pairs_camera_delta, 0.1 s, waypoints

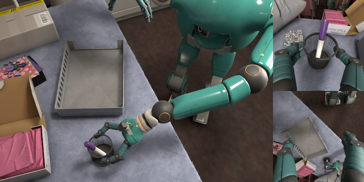R -24 -282 945, 1 55 84, 92 32 -21, 126, tips 0 -75 146, 12 74 147, -12 74 147. L -112 189 874, -83 52 18, -39 -78 49, 72, tips 0 49 145, 12 -41 146, -12 -40 146. Camera 910, 0 -55 -84

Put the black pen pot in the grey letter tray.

L: position x=-4 y=-45 z=-33 grip=-14 thumb thumb_x=+0 thumb_y=-16 thumb_z=-1 index index_x=+0 index_y=+15 index_z=-2 middle middle_x=+0 middle_y=+15 middle_z=-2
